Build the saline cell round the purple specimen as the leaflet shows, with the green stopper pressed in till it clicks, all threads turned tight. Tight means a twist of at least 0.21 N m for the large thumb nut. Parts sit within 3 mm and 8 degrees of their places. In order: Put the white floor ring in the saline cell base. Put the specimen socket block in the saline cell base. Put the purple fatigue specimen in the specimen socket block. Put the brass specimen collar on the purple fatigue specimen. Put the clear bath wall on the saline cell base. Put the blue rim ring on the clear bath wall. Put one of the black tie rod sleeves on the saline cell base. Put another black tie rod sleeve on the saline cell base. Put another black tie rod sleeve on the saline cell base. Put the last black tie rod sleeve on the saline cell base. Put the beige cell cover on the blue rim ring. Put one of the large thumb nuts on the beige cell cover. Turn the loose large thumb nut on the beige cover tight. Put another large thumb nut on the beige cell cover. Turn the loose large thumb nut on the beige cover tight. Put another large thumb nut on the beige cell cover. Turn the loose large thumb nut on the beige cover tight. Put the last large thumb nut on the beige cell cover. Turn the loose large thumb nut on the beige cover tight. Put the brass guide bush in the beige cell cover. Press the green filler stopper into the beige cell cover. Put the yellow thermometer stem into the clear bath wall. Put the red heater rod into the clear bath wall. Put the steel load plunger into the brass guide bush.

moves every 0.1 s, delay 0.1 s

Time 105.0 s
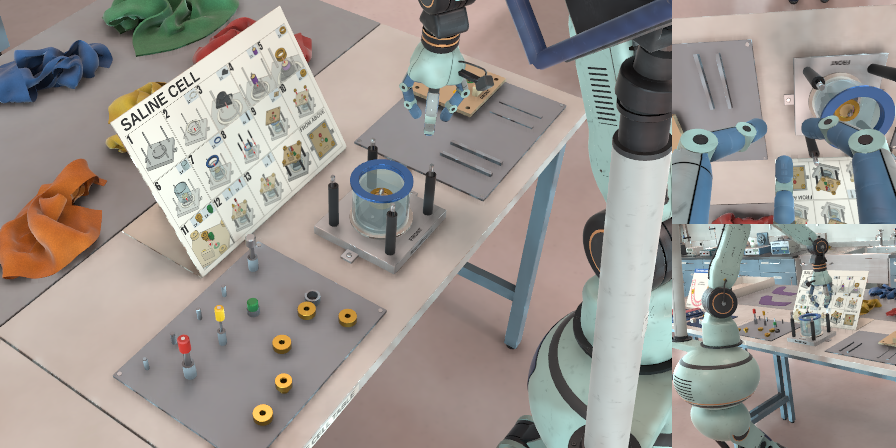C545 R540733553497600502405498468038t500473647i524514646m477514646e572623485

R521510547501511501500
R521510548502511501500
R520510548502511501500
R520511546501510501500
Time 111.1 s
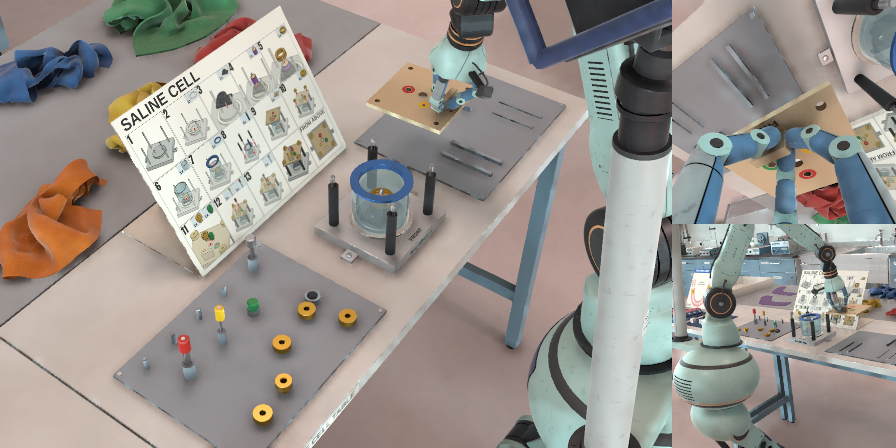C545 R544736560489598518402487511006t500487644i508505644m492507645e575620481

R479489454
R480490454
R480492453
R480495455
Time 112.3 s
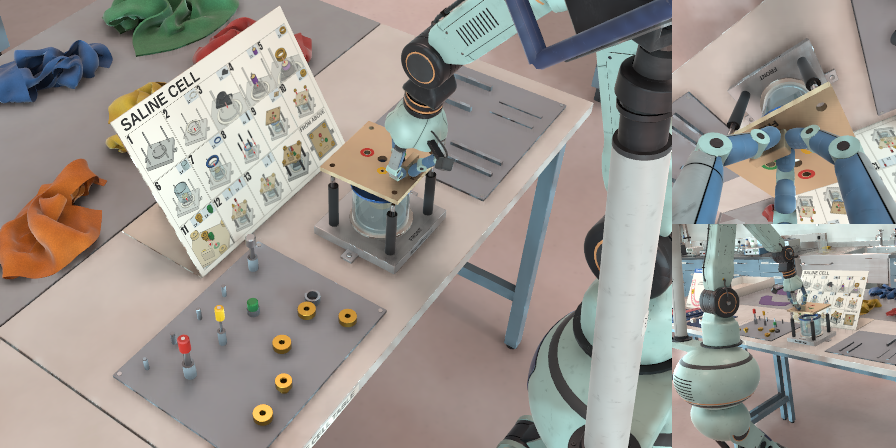C545 R525737520489598517402487511006t500487644i508505644m491507645e578615464

hold
R500500500
R500503499501501500500
R500504499501502500500
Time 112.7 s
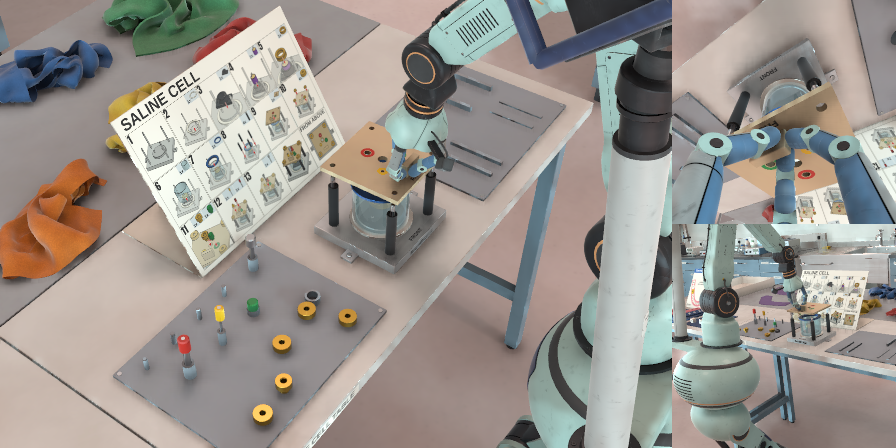C545 R526737520489598517402487512006t500487644i508505644m491507645e577615464

R500504499i470484474m533474463
R499504499501501500500
R499505499
R500505499501501500500
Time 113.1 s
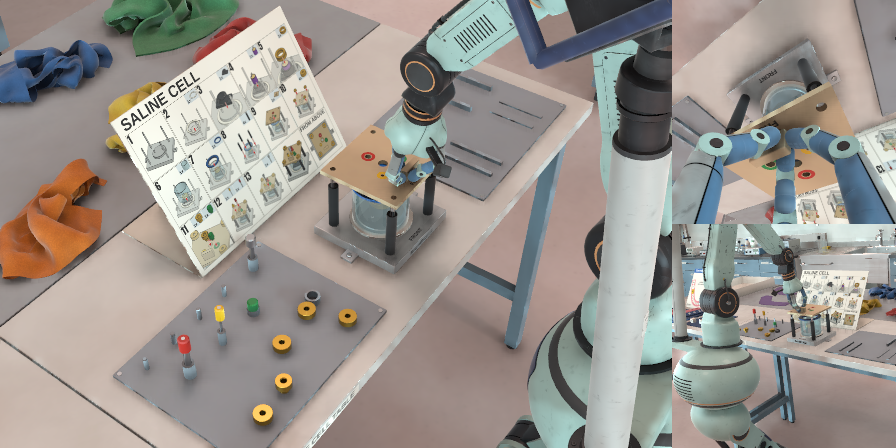C545 R525740519490598518402487514006t500487644i508505644m491507645e576616465

R500504499
R500504500500500500500
R500504500
R500505500t500527481i470485475m533473462
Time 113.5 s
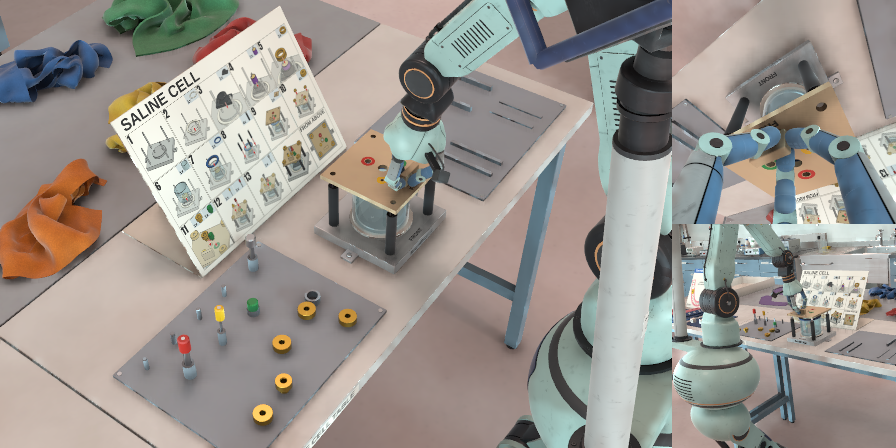C545 R525742519490598518402488514006t500487644i508505644m491507645e575616467

R501505500
R501505500
R500504500
R500504500
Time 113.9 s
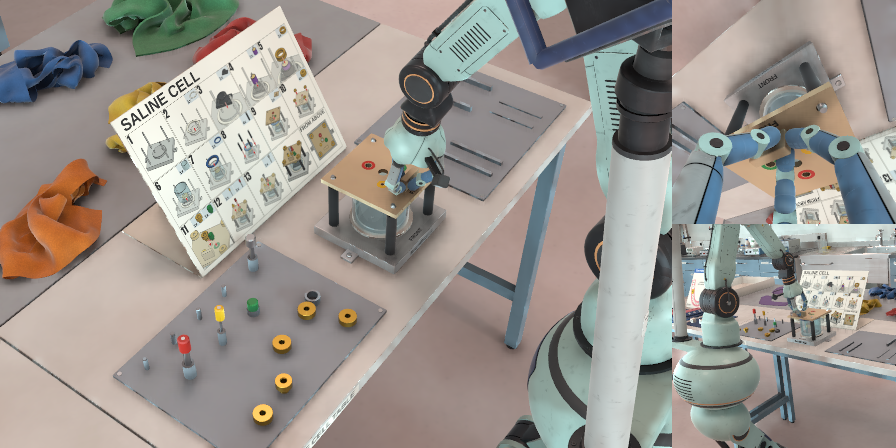C545 R525744519490598518402488514006t500487644i508505644m491507645e573617468

R500504499
R500503499
R500501500i471485476
hold
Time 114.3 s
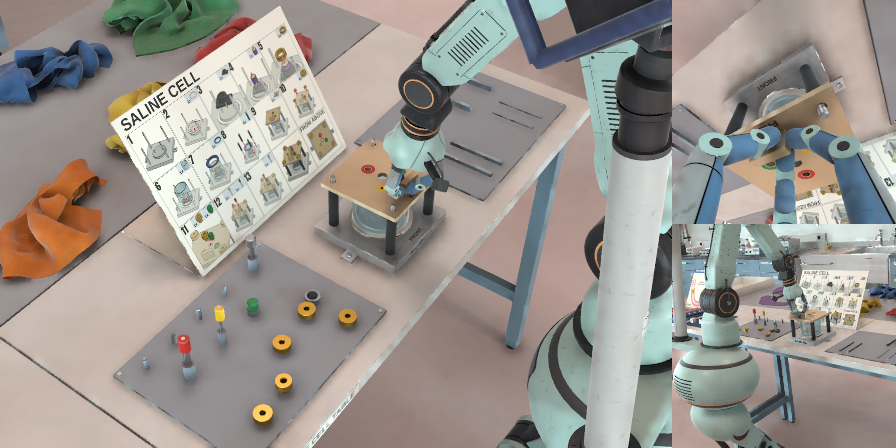C545 R525746519490598518402488514006t500487644i508505644m491507645e572617469

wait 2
R500500500t500515492i484492490m520485484
Rt500499500i499500500m501500500
Rt500498500i502501500m498501500
Rt500496500i503502500m497502500
R500500500t500489500i511506500m489506499
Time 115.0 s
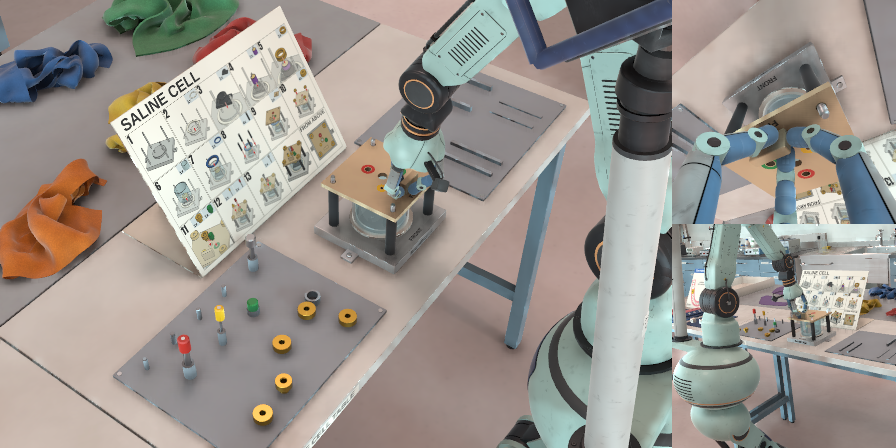C545 R525746519490598519402487514012t500484645i510507645m489509646e572617469

Rt500482501i518510501m483508500
Rt500487502i514508502m486506501
Ri508504502m492503501
Rt500499501i503501501
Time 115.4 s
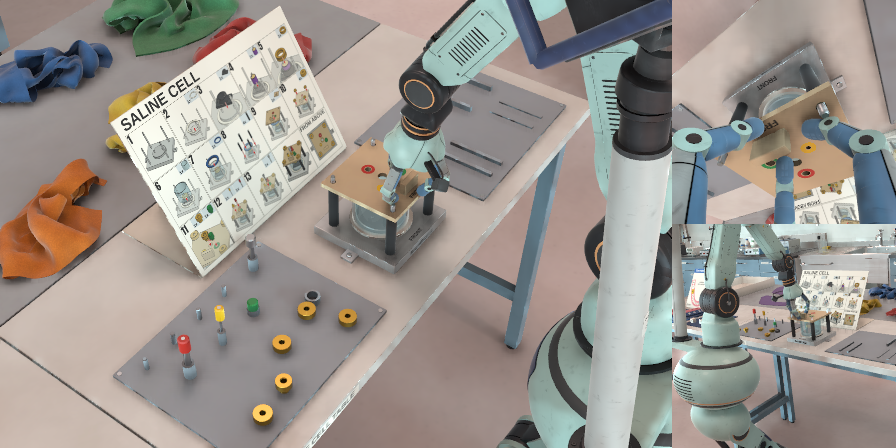C545 R525745519490598519402487514043t500469647i524514646m474515646e573617469

Rt500501500
Ri503501501
R500500500
Ri504501501
R500499500
R500494500
R500486500
R499479498i499500500
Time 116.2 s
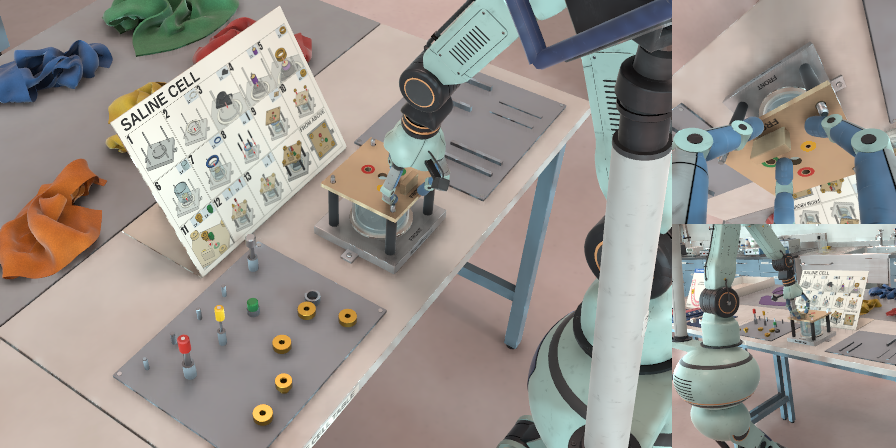C545 R525744519490598519402487514045t500470646i527515647m474515646e575616467

R498475495
R494479488499499499500
R488489478498498498500
R483501469497496497500
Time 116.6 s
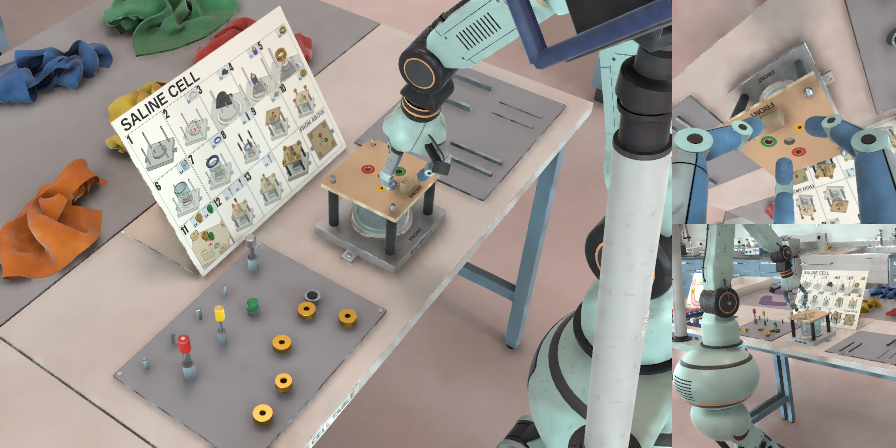C545 R523734515491598518402488513044t500470646i526515647m474515646e579614462

R480510463495495497500
R478517460494494496500
R478522459494493496500
R478525458494493497500
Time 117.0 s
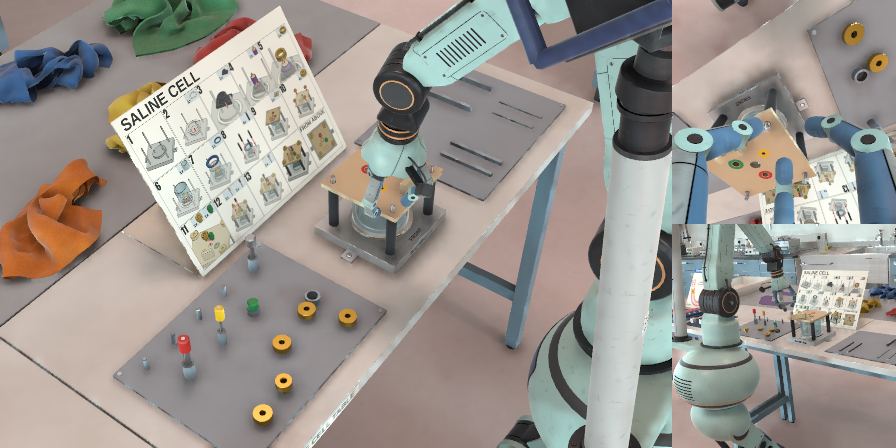C545 R515739499495599511400495506044t500470646i526515647m474515646e572616463

R478527459494493497500
R480529463494494498500
R482533466495495498500
R485534472496496499500
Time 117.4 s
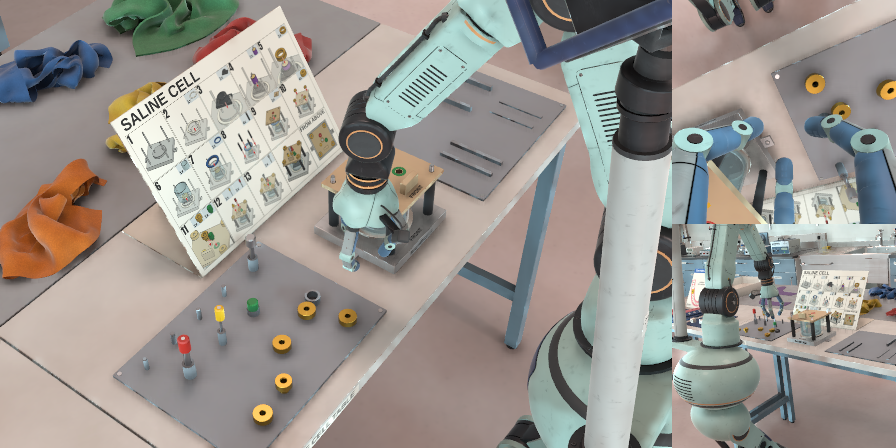C545 R506751482499600503400499497044t500470646i526515647m474515646e558622464

R489532481
R494528489
R498522495
R500515499
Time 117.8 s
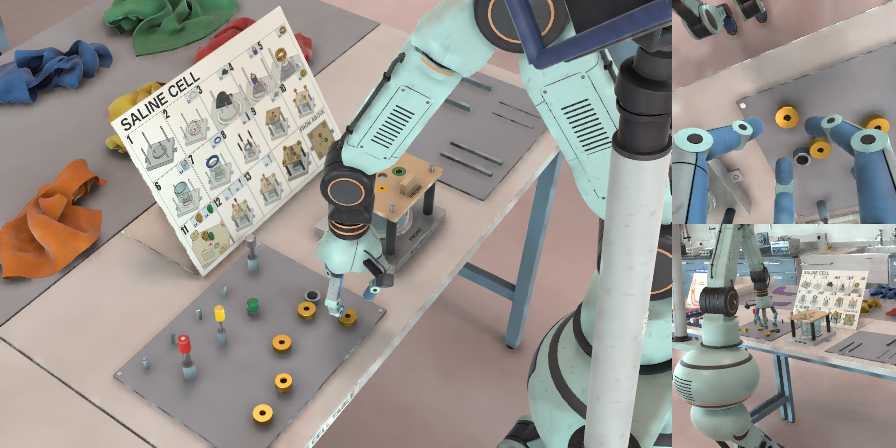C545 R502764474500600501400500494044t500470646i526515647m474515646e547628465

hold
hold
hold
R500507499
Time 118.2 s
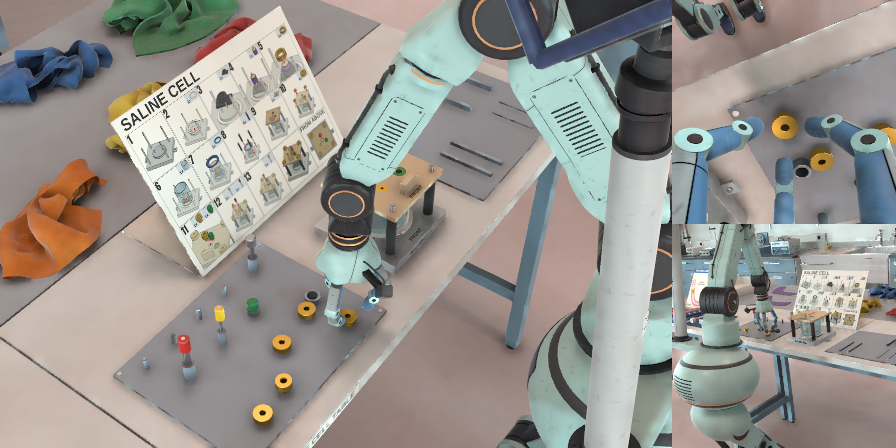C545 R502767474500600501400500494044t500470646i526515647m474515646e546629466

R499514498
R499516498
R500512500
R501507500
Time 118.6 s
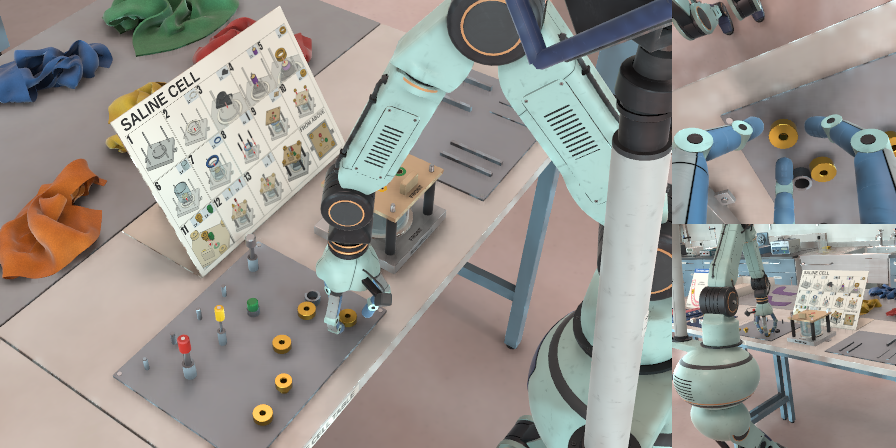C545 R501772474500600501400500494044t500470646i526515647m474515646e541632466

hold
hold
Rt500504500i495497500m504498500
hold
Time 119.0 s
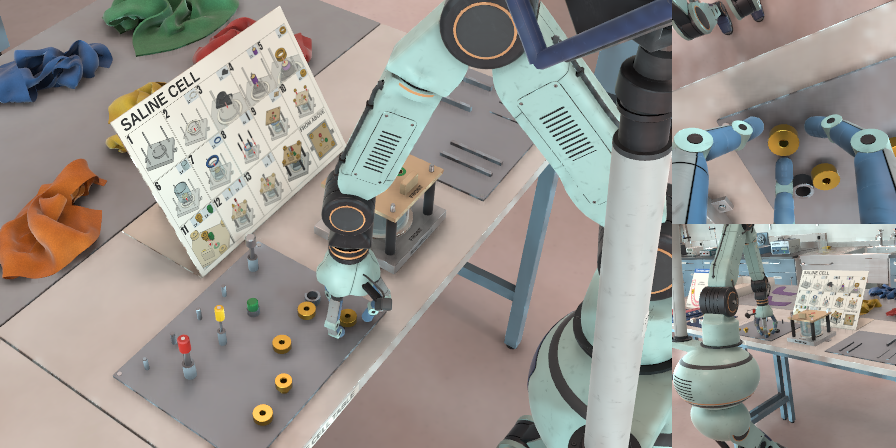C545 R502773474500600501400500494043t500470646i526515647m475515646e541633466

Rt500504500i495497500m504497500
Rt500504500i495497500m504497500
Rt500504500i495497500m504497500
Rt500504500i495497500m504498500
